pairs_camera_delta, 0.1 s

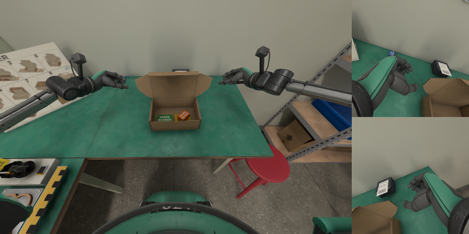R 226 -178 554, -70 5 71, 52 -66 55, 40, tips 15 19 125, 21 74 125, 4 74 125, -13 75 122, -27 77 109. L -240 -156 541, 73 9 68, 43 72 -55, 40, tips 15 -19 125, 21 -74 126, 4 -74 126, -13 -75 122, -27 -77 109. Base. Head 0 46. Camera 1309, 0 -62 -79

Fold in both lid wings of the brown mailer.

R: position x=+0 y=-9 z=+9 rotation rx=-4.5 ry=-5.9 rz=+1.4 grip=+1 thumb thumb_x=+0 thumb_y=+0 thumb_z=+0 index index_x=-1 index_y=+0 index_z=+0 middle middle_x=+0 middle_y=+0 middle_z=+0 ring ring_x=-1 ring_y=+0 ring_z=+0 little little_x=+0 little_y=+0 little_z=+0 | L: position x=-1 y=-15 z=+6 rotation rx=-6.0 ry=+0.8 rz=-9.5 grip=+1 thumb thumb_x=+0 thumb_y=+0 thumb_z=+0 index index_x=+0 index_y=+0 index_z=+0 little little_x=+0 little_y=-1 little_z=+0 | base forward=+0 left=+0 turn_left=+0.0
